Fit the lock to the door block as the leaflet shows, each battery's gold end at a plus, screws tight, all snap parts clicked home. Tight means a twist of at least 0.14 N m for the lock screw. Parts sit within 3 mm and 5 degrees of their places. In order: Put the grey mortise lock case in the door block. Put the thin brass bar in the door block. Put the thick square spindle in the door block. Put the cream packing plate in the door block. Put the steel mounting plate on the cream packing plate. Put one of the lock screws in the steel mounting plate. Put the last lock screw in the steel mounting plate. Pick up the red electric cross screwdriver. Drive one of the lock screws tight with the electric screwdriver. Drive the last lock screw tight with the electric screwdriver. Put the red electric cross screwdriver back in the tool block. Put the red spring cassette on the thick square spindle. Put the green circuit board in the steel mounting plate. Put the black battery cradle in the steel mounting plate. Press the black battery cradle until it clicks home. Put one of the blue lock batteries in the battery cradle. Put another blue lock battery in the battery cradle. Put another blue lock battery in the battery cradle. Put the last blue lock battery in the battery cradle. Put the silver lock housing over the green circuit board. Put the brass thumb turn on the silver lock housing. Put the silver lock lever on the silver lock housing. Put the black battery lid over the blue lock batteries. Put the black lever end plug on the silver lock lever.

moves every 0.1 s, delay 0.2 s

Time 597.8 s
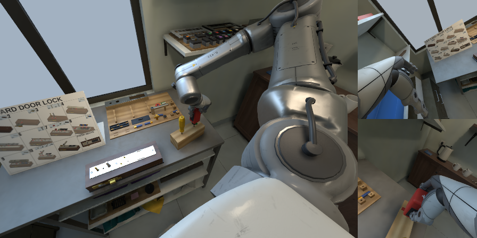C546 R526621377487598514581502559040t514520634i525576636m506576636r488546560e580522357 L350549215500600500563500422104t509510633i525388635m507387635r489387631e384553129 E461546

Rt500499500i500502500m500502500
Rt499495499i500506499m501506499r500499503
Rt499494500i500508500m501509500r501498506
Ri500509500m501509500r501497507
Ri500505500m500504500r500498507
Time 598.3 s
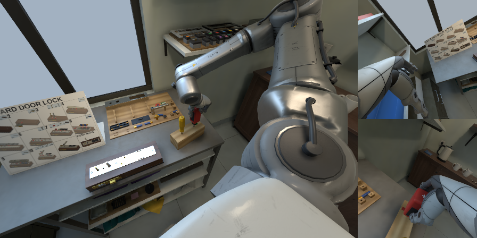C546 R526621377487598514581502559050t513516633i525582635m507583635r489545563e581522357 L350549216500600500563500422104t509510633i525388635m507387635r489387631e384553129 E461546

Rr500499505
Rt500501500
Rr500500502
hold
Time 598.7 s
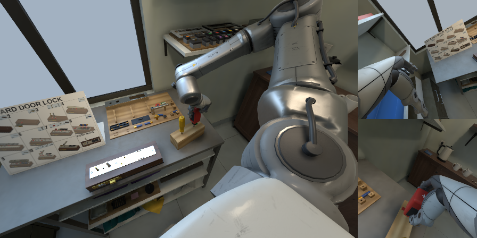C546 R526621377487598514581502559056t513515634i525587635m507587635r489543571e581522357 L350549216500600500563500422104t509510633i525388635m507387635r489387631e384553129 E461546

hold
R501493500
R501485500
R501474499
R501466499
R500457500
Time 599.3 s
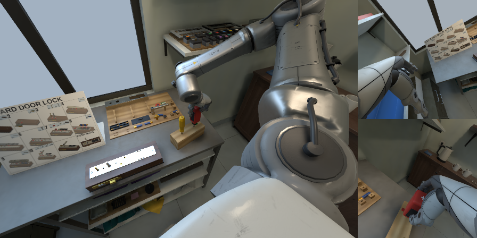C546 R526617377487598514581502559056t513515634i525587635m507587635r489543571e583520355 L350549215500600500563500422104t509510633i525388635m507387635r489387631e384553129 E461546

R497452503500498499500e512485488
R487459514499494498500e501484494
R476473527498490498500
R468491535498487498500
